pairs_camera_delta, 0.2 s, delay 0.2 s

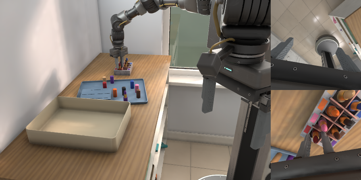R -102 -158 1625, 3 89 46, 78 -31 55, 27. L 169 57 445, 3 89 46, -43 -40 81, 110. Base. Camera 1519, -3 -89 -46

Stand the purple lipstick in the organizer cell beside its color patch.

R: position x=+0 y=-39 z=-26 rotation rx=+0.0 ry=+0.1 rz=+0.0 | L: position x=+0 y=+0 z=+0 | base forward=+0 left=+0 turn_left=+0.0
